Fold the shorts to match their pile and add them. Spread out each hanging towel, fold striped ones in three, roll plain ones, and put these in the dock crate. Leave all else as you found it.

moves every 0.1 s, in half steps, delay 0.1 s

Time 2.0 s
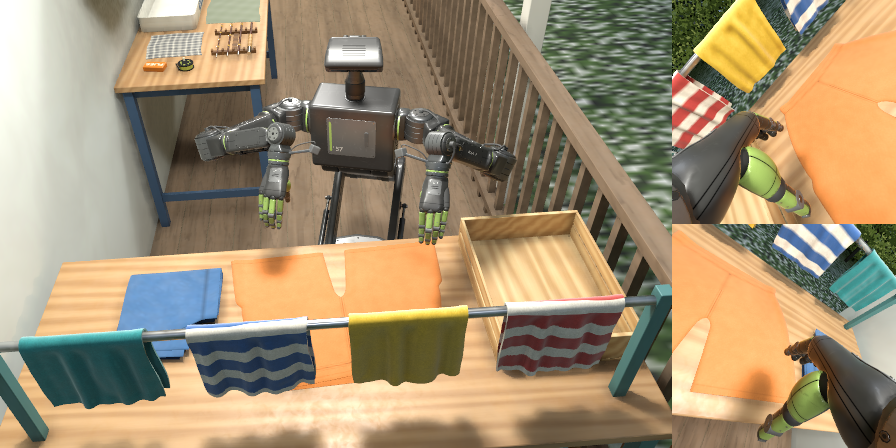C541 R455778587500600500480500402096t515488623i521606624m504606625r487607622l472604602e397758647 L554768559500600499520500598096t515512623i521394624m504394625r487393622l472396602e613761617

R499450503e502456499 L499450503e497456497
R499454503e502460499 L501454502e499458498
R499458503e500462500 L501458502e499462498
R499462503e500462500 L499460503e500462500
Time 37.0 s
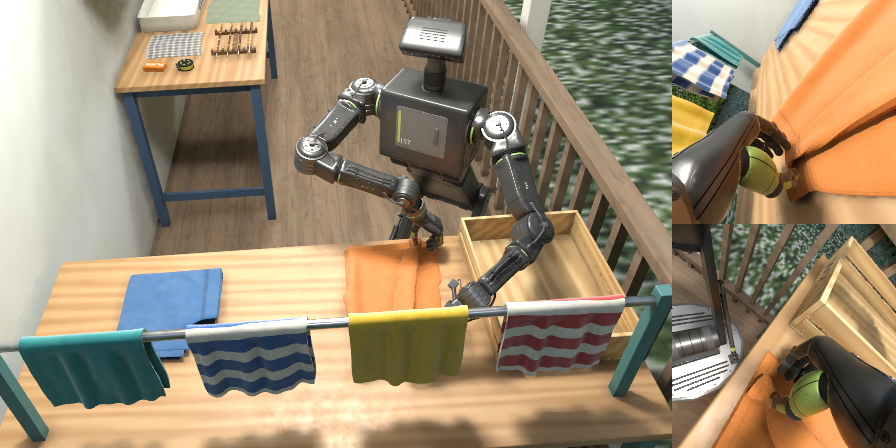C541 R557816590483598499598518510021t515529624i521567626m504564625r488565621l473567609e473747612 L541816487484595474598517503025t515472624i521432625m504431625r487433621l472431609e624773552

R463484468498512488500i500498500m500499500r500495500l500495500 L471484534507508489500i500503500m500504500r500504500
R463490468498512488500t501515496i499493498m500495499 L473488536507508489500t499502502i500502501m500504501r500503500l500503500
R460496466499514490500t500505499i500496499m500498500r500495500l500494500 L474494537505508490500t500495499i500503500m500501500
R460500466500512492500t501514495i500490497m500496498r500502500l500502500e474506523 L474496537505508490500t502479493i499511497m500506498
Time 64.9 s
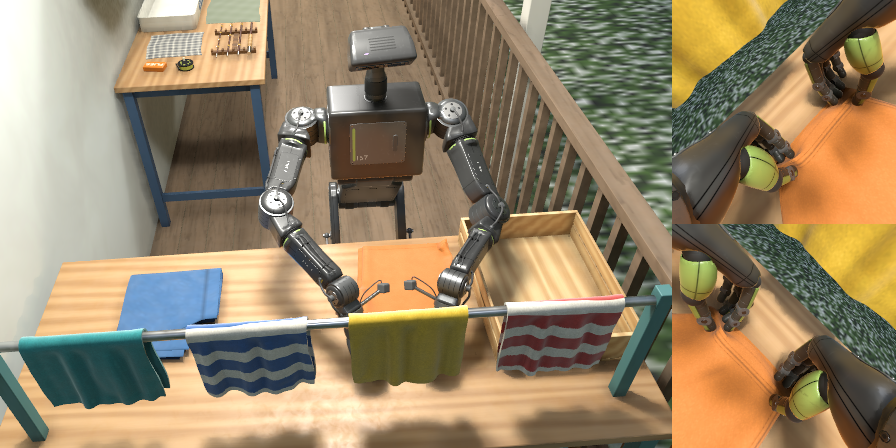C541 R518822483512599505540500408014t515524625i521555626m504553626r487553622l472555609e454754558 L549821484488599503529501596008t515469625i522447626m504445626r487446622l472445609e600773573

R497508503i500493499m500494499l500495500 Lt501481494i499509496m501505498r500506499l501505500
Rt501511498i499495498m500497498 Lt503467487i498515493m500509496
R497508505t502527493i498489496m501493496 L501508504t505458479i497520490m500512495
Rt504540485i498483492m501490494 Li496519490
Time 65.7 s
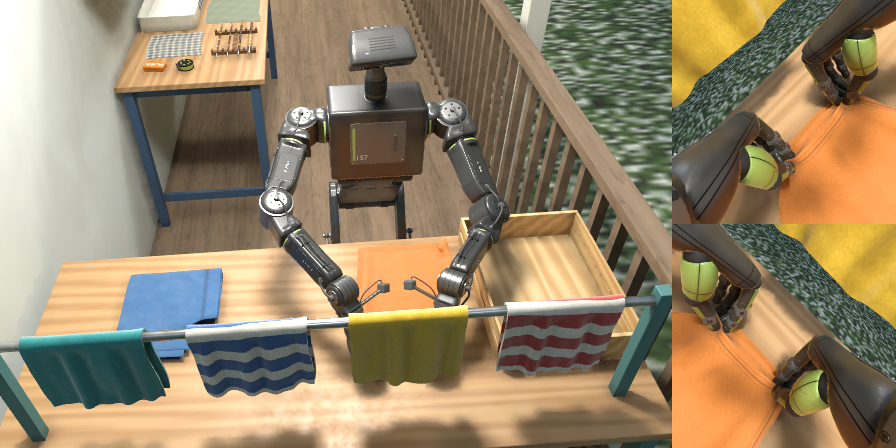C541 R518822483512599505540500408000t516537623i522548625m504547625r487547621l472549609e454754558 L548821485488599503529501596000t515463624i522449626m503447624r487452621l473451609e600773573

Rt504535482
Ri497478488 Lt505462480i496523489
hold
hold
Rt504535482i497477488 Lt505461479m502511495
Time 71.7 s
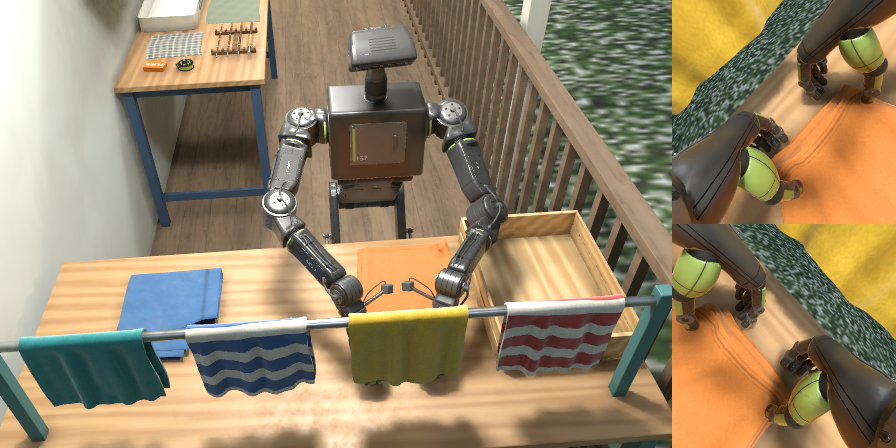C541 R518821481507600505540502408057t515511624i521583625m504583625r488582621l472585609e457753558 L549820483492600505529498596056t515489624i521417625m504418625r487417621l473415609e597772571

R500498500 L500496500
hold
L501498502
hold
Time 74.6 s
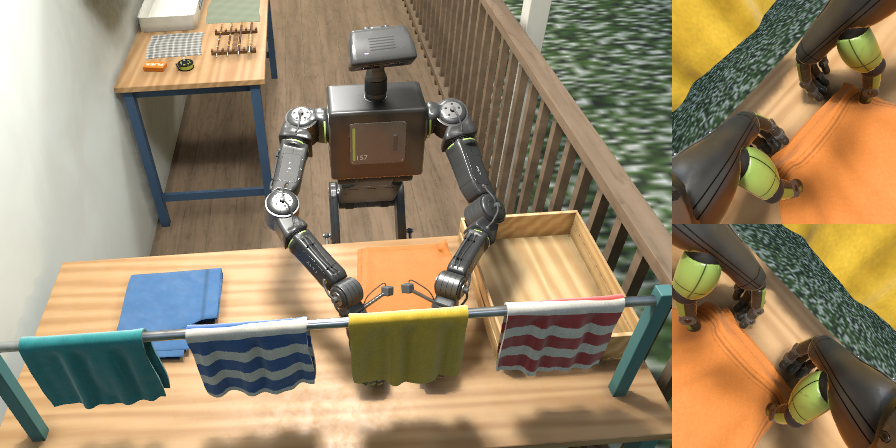C541 R518822481507600505540502408048t514514624i521577625m504577625r488577621l472578609e457754558 L549821483492600504529498596049t515486625i521422625m505422625r487422621l473422609e597772571

R497508509t501504500m500495500r500495500l500494500 L501508510t500496500i500505500m500505500r500505500l500506500
R497506509t501504500i500494500m500495500r500495500l500494500 L504508511t500496500i500505500m500506500r500505500l500505500
R497506509t501504501i500494500m500495500r500496500l500495500 L504508511t501495500i500505500m500506500r500505500l500505500
R497508509t501504501i500494500m500495500r500496500l500495500 L503508510t501495500i500505500m500506500r500505500l500505500
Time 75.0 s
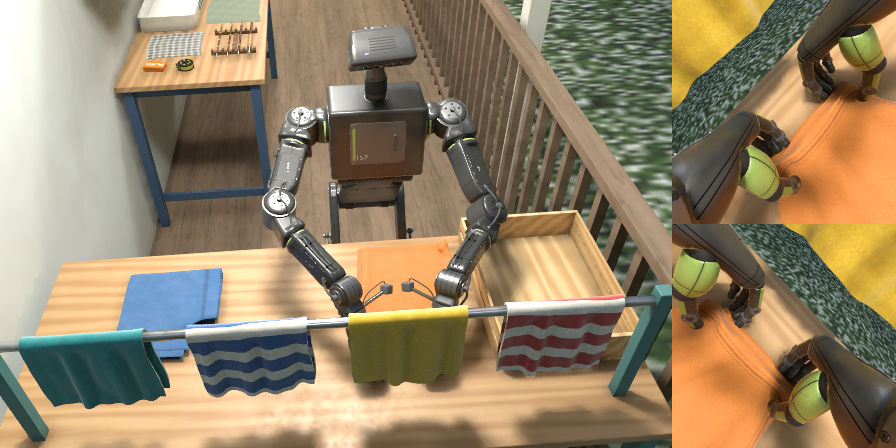C541 R518822482507600505539502408037t514519624i521571626m504571625r488571621l472570609e455754558 L549821485492600504529498596038t515481624i521428626m504427626r487429621l473429609e599773572

R497508509t501504501i500494500m500495500r500496500l500495500 L503508510t501496500i500506500m500506500r500505500l500505500
R497508509t501505500i500494500m500495500r500496500l500495500 L503508510t500495500i500506500m500506500r500505500l500505500
R497508509t500505500i500494500m500495500r500496500l500495500 L503508510t500495500i500506500m500506499r500505500l500505500
R497508509t500505500i500493500m500495500r500496500l500495500 L504510511i500506499m500507499r500505500l500504500
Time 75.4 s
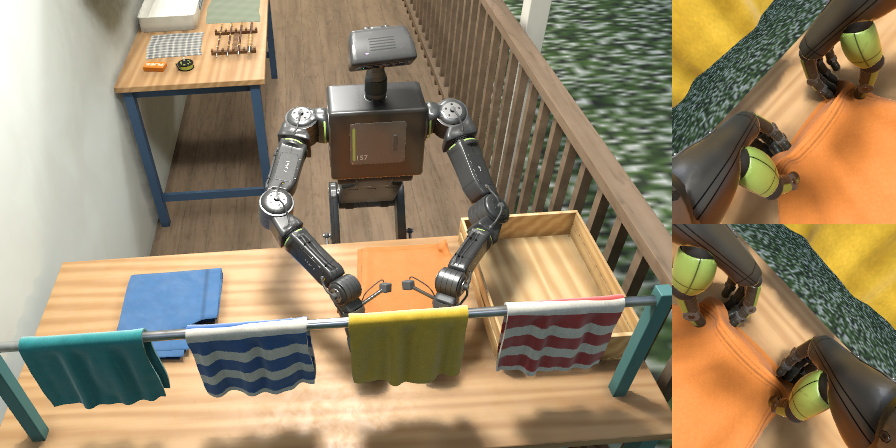C541 R517822484507600505540502408025t515524624i521564626m504565625r488566621l472564609e454754559 L549821486492600504529499596028t514477624i521434626m504434626r487435621l472435609e600774573

R497508509t500505500i500493500m500495500r500496500l501495500 L504510511t501495500i500507499m500506499r500505500l500504500
R497508509t500505500i500492499m500494500r500495500l501495500 L504508511t501495500i500507500m500505500r500505500l500504500
R497508509t500505500i500492499m500494500r500495500l500495500 L505510509m500505500r500505500l500504500
R495508510t501506500i500492499m500494499r500495500l500495500 L505510509t500496500i500507499m500505500r500505500l500504500
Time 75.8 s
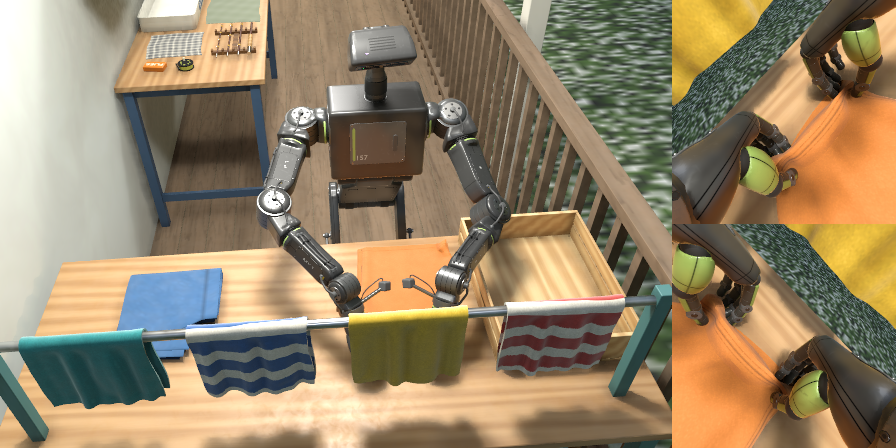C541 R517822485507600505540501408013t514529625i521556626m504559626r488561622l473557609e452754559 L550821487492600504529499596016t515471624i521439627m504441626r487441622l472441609e601774574

R495508510t501506500i500493499m500493499r500495500l500495500 L504510511t500495500i500509499m500506500r500505500l500504500
R495510510t501506500i500493499m500492499r500495500l500495500 L505508511i500509499m500506500r500505500l500504500
R493510511t500503499m500497498r500494500l500495500 L505510511t500495500i499503499m500506499r500506500l500505500
R493510511t501518494i499488496m500492496r500490500 L505510511t500495500m500507499r500506500l500505500
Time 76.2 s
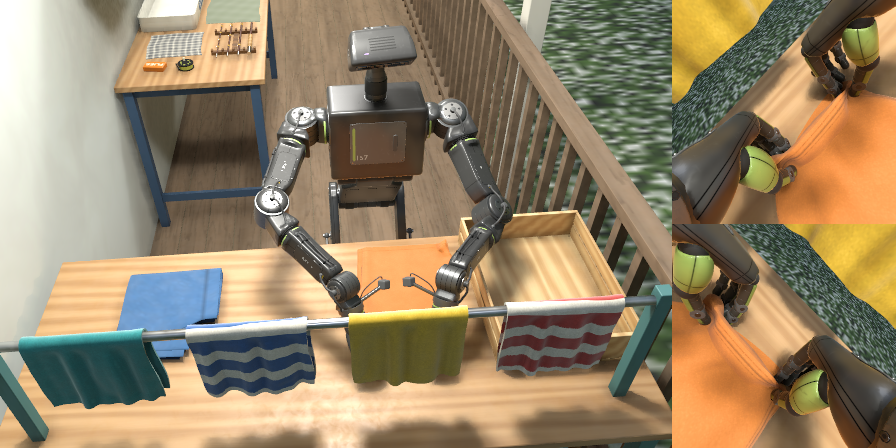C541 R517822486508600504540501408008t515532625i521552626m504557628r488556622l472552609e450753559 L550821488492600503529499596010t515468624i522442627m504446626r487447622l472446609e603775574

R492510509t503532487i498482492m501488494 Lt500499500m500507499r500506500l500505500
Rt505541479i497477488m501485493 Lt500492498i499510497m501504498
Ri497478489 Lt502477491i499518494m501508495
Lt504465483i499524490m501511493
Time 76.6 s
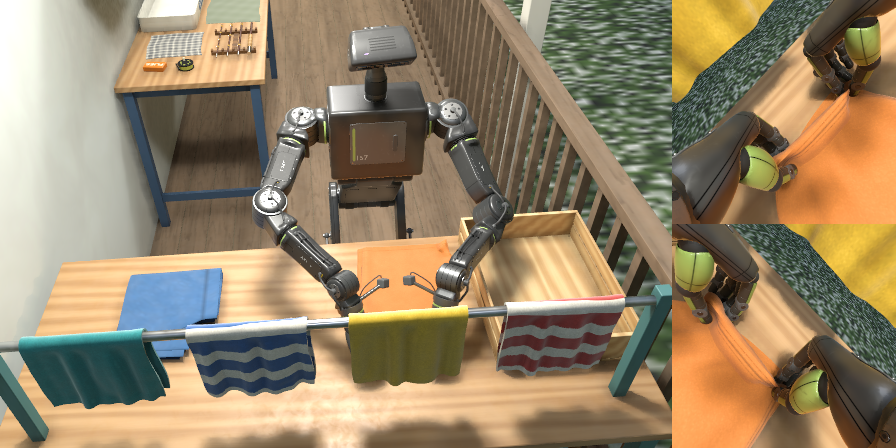C541 R516822487508600504540501408001t516537624i521551626m504556626r488547622l472549609e450753559 L550821489492600503529499596006t516467625i521443626m504447627r487453622l472451609e603775575

Lt504462480i498524489m501513493
Rt504536481m501486493 Lt504463481
Ri496476488 L506510505i499524489
hold
Rt504537481 Lt504463481i497525489m501513493
Ri496475488
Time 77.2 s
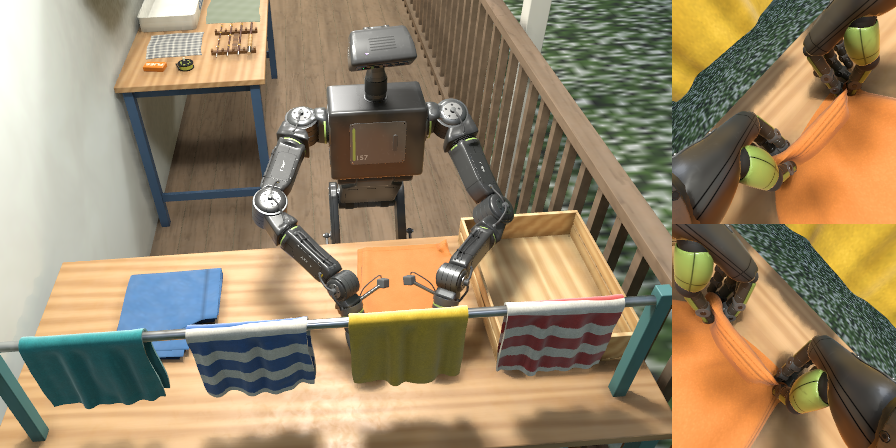C541 R516822487508600504540501408000t516538624i522551626m505555626r488547622l472549609e450753559 L550821489492600503529499596002t516464624i521445626m503448626r487453622l472451609e603775575

R495508504
R495504504t504537480 L504506505t504462480i498526488m504513494
R495498506 L504500505499500498500
R495488506499500503500i496474487 L504492507497500499500
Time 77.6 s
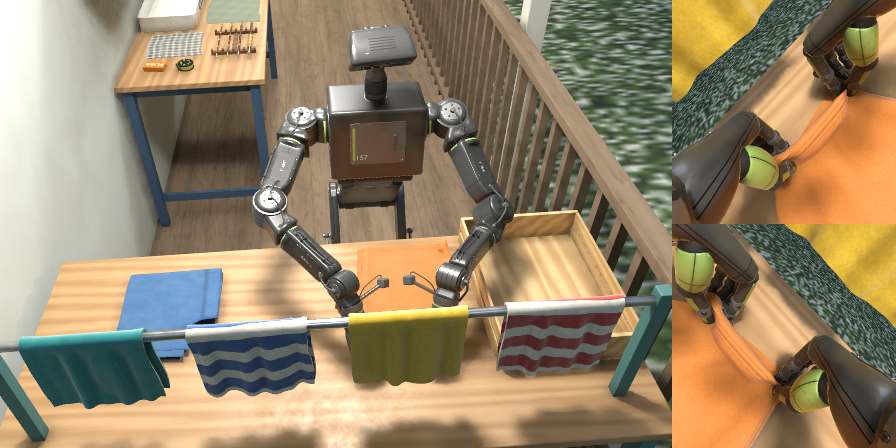C541 R516822487508600505540501408000t516538624i522552626m505555626r488547622l472549609e450753559 L550821489492600503529499596001t516464624i521445627m501450626r487453622l472451609e603775575

R496478508494500502500 L503484510497500499500t504461480i498527488m504513493
R496472508m500487493 L503476510496498499500
R496470508496500501500 L502472508496498499500
R496470508496500501500 L502472508496500499500t504460479i498527487m504514493
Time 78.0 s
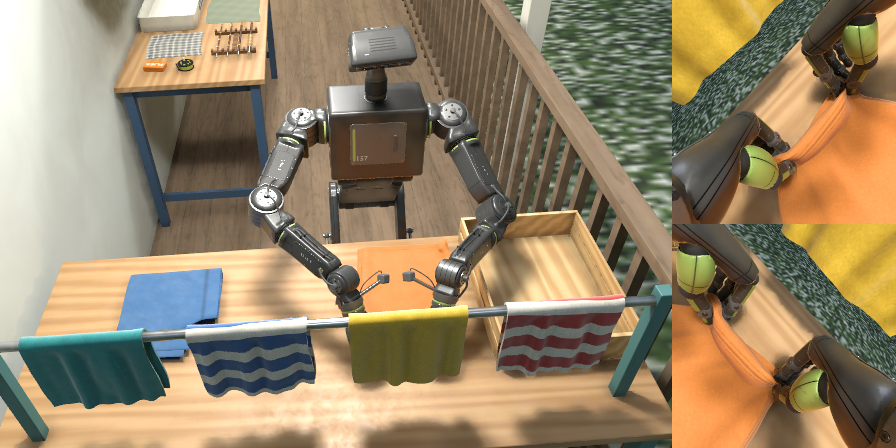C541 R516818488507600502540499408000t516538624i522552626m507553626r488546622l472549609e447750560 L550817490492600501529502596001t516464624i521446627m501450626r487453622l472451609e606775576

R498472507494500500500 L502472506496500499500
R499472504m497488494 L502474506496500499500
R499472504496500501500 L502474506496500499500
R500478506496500501500 L499478504497500499500i497527487
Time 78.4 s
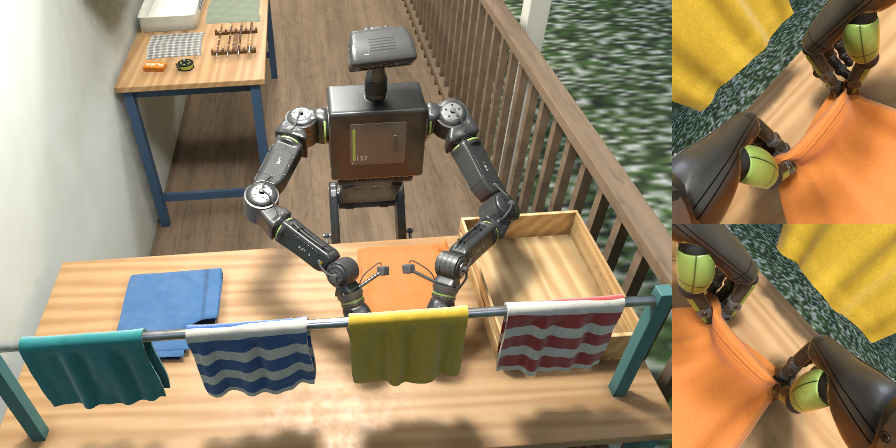C541 R516811489507600498540496409000t516538624i522552626m504552626r488546622l472549609e444748560 L550811491493600497529505596001t516464625i521446627m502450627r487453622l472451609e608774576

R497484505 L501484504
R497490503
hold
hold
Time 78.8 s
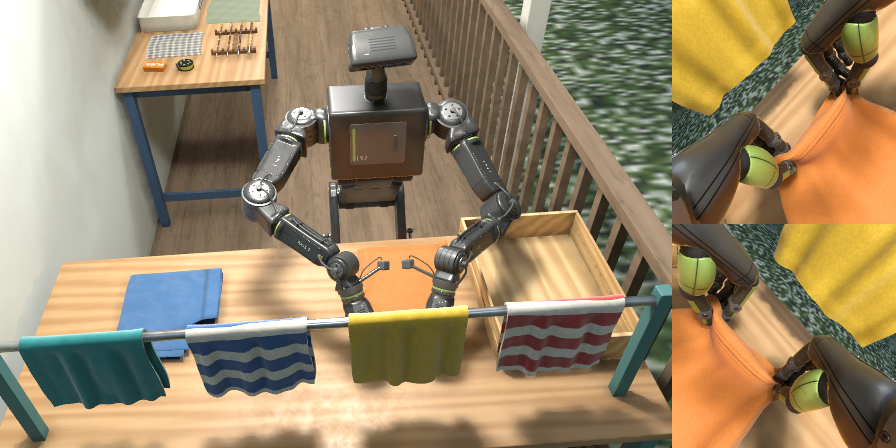C541 R516809489507600497540495409000t516538624i522552626m503551626r488546622l472549609e443747560 L550810492493600497529505596001t517464625i522447627m502450627r487453622l472451609e608773576

L501496502
R499494503498500501500 L501492504497500499500
R500486506496500499500 L500484506494500500500
R499476511491502499500 L499476511492500500500
R499468517487502500500e481484506 L499468517487500500500
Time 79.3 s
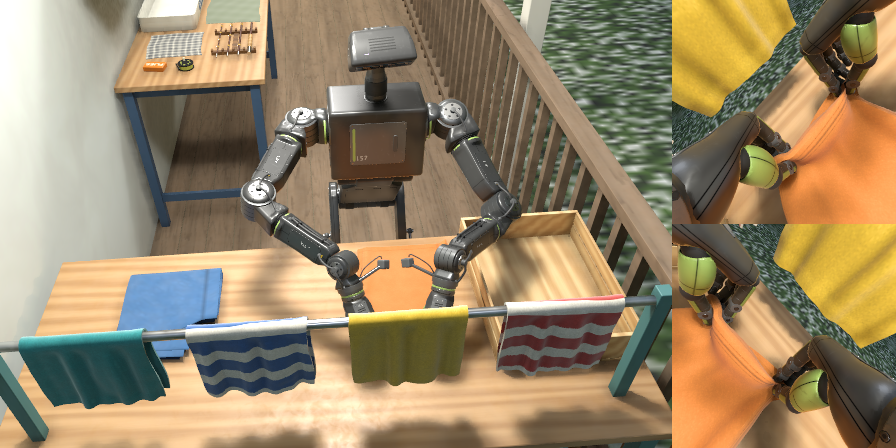C541 R516808490507600495540492409000t516538624i522552626m503551626r488546622l472549609e442746561 L550808492493600494529508595001t517464625i522447627m502450627r487453622l472451609e610774577

R501464523485500498500e477480507 L496462522485500498500
R502462527483500499500e474490510 L498460526483500499500
R501464531483500499500m502489494 L496462528483500499500
R499464532483500499500 L497464530481500500500
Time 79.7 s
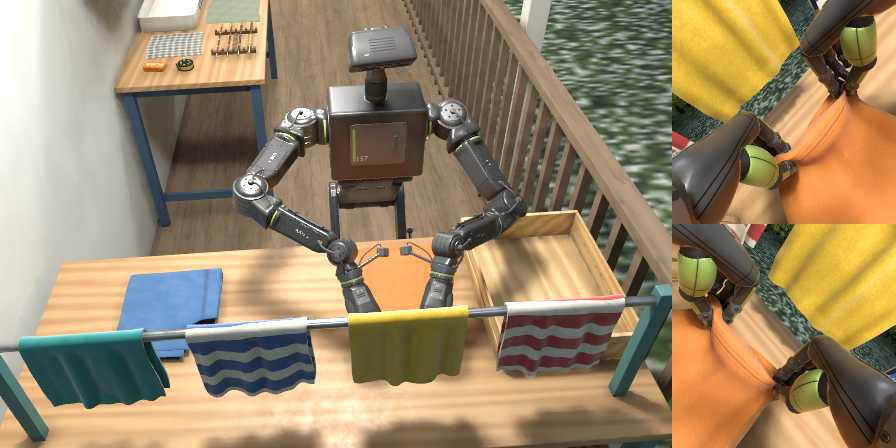C541 R516800494508598483539481410000t516538624i522552626m503551626r488546621l472549609e436744563 L549800496494598482528519594001t517464625i522447627m502450627r487453622l472451609e615774580

R498470534483500499500 L496468535481500500500
R499472536481500500500 L497470537480500498500
R497474539481500500500 L497472539480502498500
R498476540481500500500 L498476540481502500500
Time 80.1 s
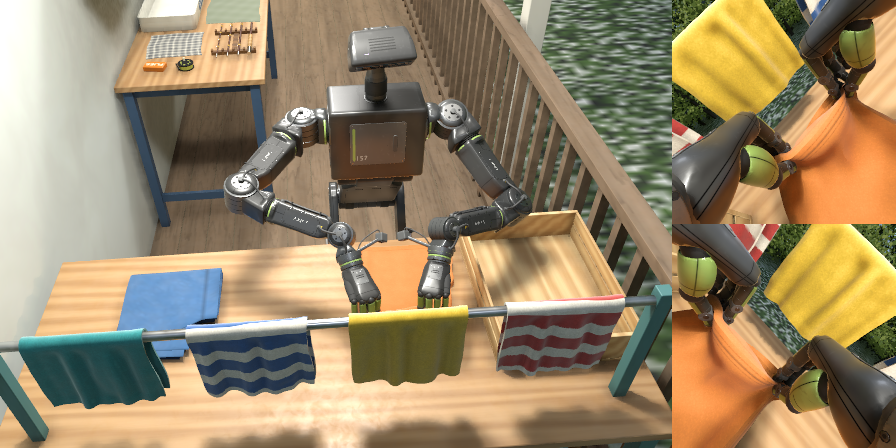C541 R516794500509595469539468414000t516538624i522552626m504551626r488546622l472549609e430745566 L549793503495595468529532590000t517464625i522447627m502450627r487453622l472451609e620777584

R499478538483500499500 L497478539483500499500e519506519
R499484532487500500500 L497484530487500500500
R498490521491498499500 L498490520491500499500
R499496511 L499494511
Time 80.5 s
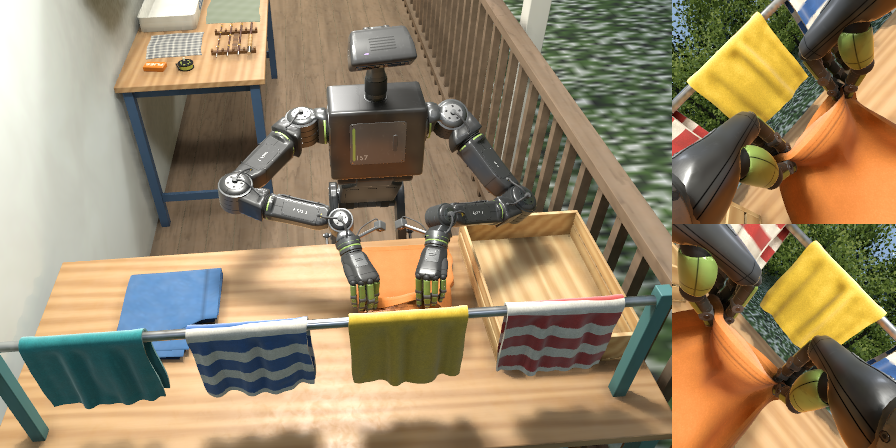C541 R516789508510590458539458418000t516538624i522552626m504551626r488546622l472549609e427747568 L548789510495590457529543586000t517464625i522447627m502450627r487453622l472451609e623778588

R499498503498500501500
R501498502
hold
L501498502
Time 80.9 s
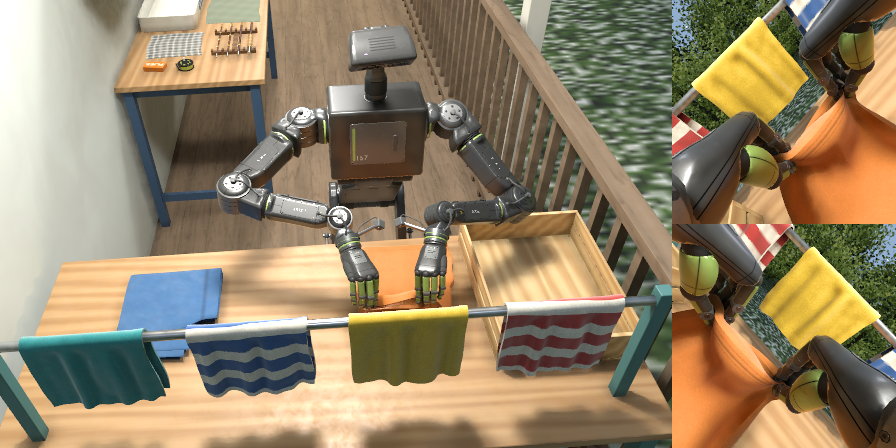C541 R516789508510590457539457418000t516538624i522552626m504551626r488546622l472549609e427747568 L548789510495590457529543585000t517464625i522447627m502450627r487453622l472451609e623778588

B497500500
B489500500
B477500500
L499492511498500501500 B465500501
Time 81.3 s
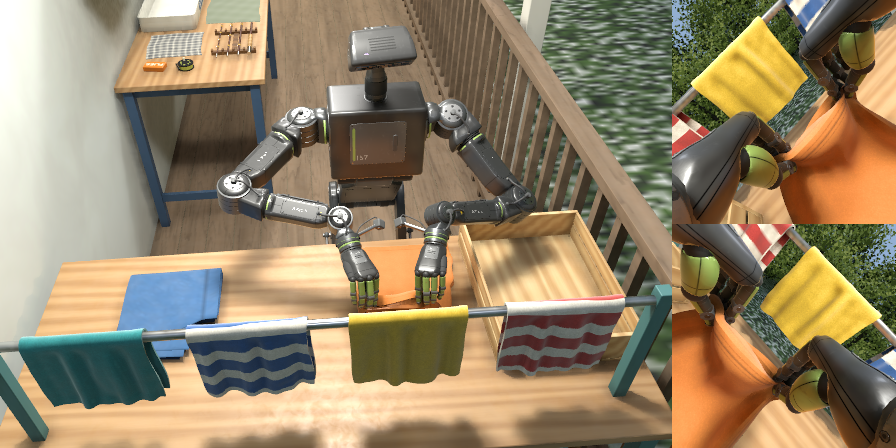C541 R516790510510590458539458418000t516538624i522552626m504551626r488546622l472549609e426747573 L548790512495590457529542586000t517464625i522447627m502450627r487453622l472451609e623778593

L499492511 B454500501
L500494508 B446500501
B440500501
B437500501
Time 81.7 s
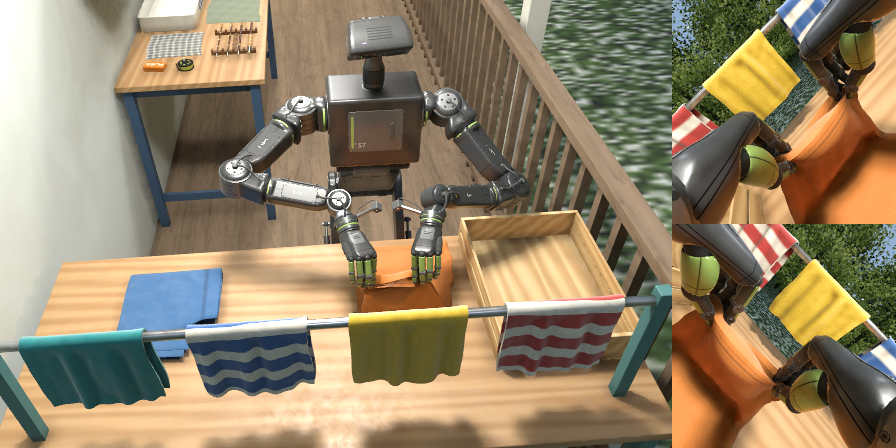C541 R515789532510590457539457419000t516538624i522552626m504551626r488546622l472549609e425747596 L547789535495590456529543585000t517464624i522447627m502450627r487453622l472451609e622778616

B436501501
B437501501
B439500500
B445500500
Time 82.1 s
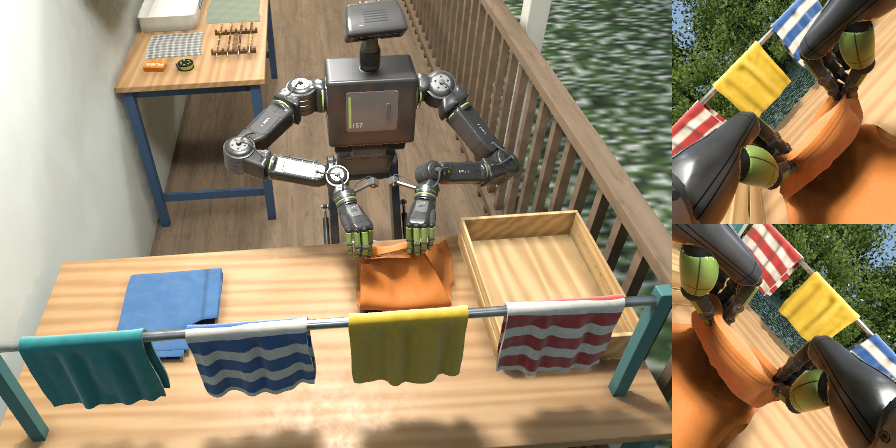C541 R514789559510590458540457419000t516538624i522552626m504551626r488546622l472549609e424747623 L547789562495590456529543586000t517464625i522447627m502450627r487453622l472451609e620778643

Rt504537480 B454500501
B464500501
B475500500
B487500500
